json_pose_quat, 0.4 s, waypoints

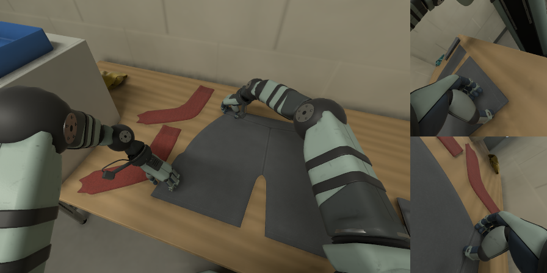R 716 -247 19, 10 -14 -98, 77 64 -1, 40, tips 13 13 104, 18 66 105, 4 66 105, -10 67 102. L 435 55 26, 1 0 -100, 50 87 1, 40, tips 13 -13 104, 18 -65 105, 3 -66 105, -10 -66 102. Base. Head -12 49. Camera 132 -17 579, 64 -13 -75, -20 -98 0
{"right": {"position": [0.716, -0.247, 0.019], "rotation": [0.076, 0.424, 0.902, -0.042], "gripper": 0.040, "thumb": [0.013, 0.013, 0.104], "index": [0.018, 0.066, 0.105], "middle": [0.004, 0.066, 0.105], "ring": [-0.010, 0.067, 0.102]}, "left": {"position": [0.435, 0.055, 0.026], "rotation": [0.003, 0.259, 0.966, 0.002], "gripper": 0.040, "thumb": [0.013, -0.013, 0.104], "index": [0.018, -0.065, 0.105], "middle": [0.003, -0.066, 0.105], "ring": [-0.010, -0.066, 0.102]}, "base": [0.000, 0.000, 0.000], "head": [-0.202, 0.850]}

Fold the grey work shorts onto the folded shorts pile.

{"right": {"position": [0.716, -0.248, 0.014], "gripper": 0.041}, "left": {"position": [0.436, 0.055, 0.021], "index": [0.017, -0.065, 0.105], "ring": [-0.010, -0.067, 0.102]}}
